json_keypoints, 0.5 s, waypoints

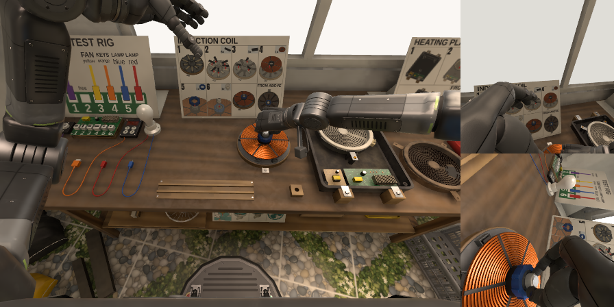R 541 -123 81, 45 -9 -89, 20 98 1, 7, tips 12 31 124, 15 62 125, 7 45 62, -10 43 56, -22 41 51. L 489 59 422, 9 -73 -68, -99 1 -14, 96, tips 15 12 123, 21 -106 124, 4 -106 125, -13 -107 122, -28 -104 102. Base. Head 0 52. Camera 80 0 586, 59 0 -81, 0 -100 0
{"right": {"points": [486.8, -112.8, 187.8, 538.6, -136.3, 81.3, 544.0, -110.1, 81.5], "thumb": [12.4, 31.4, 124.2], "index": [15.4, 61.7, 125.0], "middle": [6.5, 44.8, 62.3], "ring": [-10.0, 43.1, 55.7], "little": [-21.7, 41.3, 51.0]}, "left": {"points": [478.3, 146.7, 503.2, 432.0, 59.6, 413.6, 546.8, 58.8, 430.2], "thumb": [15.0, 12.0, 123.1], "index": [21.1, -105.6, 124.2], "middle": [4.0, -106.2, 125.3], "ring": [-12.6, -106.9, 121.5], "little": [-28.1, -104.4, 102.2]}, "base": [0.0, 0.0, 0.000], "head": [0.000, 0.907]}

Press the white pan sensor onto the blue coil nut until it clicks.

{"right": {"points": [489.0, -112.9, 191.8, 540.3, -133.7, 84.9, 544.3, -114.1, 84.9], "thumb": [18.8, 62.7, 111.5], "index": [21.2, 32.9, 112.1], "middle": [6.5, 44.9, 62.4], "ring": [-10.2, 43.4, 55.4], "little": [-21.3, 41.3, 51.0]}, "left": {"points": [480.7, 147.0, 502.7, 434.4, 59.8, 413.1, 549.2, 59.0, 429.7]}, "base": [0.1, 0.1, 0.001]}
